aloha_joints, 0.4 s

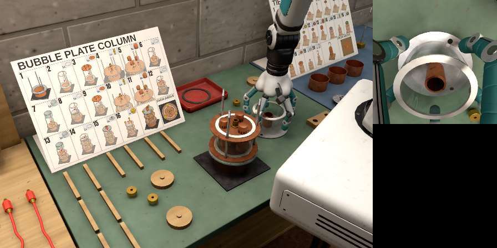R joints 41 49 111 1 20 -25, 417 -307 45, 0 0 -100, 96 -29 0, 110, tips 0 -65 147, 59 -19 147, 37 51 147, -36 50 147, -60 -19 147. Torso joints 814. Base. Camera 38 544 679, 51 -62 -60, -77 -64 0
[0.712, 0.856, 1.931, 0.011, 0.351, -0.432, 0.70, 0.000, -0.065, 0.147, 0.059, -0.019, 0.147, 0.037, 0.051, 0.147, -0.036, 0.050, 0.147, -0.060, -0.019, 0.147, 0.814, 0.000, 0.000, 0.000]

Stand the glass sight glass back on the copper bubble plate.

[0.712, 0.855, 1.932, 0.011, 0.351, -0.432, 0.66, 0.000, -0.060, 0.147, 0.058, -0.018, 0.147, 0.036, 0.049, 0.147, -0.035, 0.049, 0.147, -0.058, -0.019, 0.147, 0.813, 0.000, 0.000, 0.000]
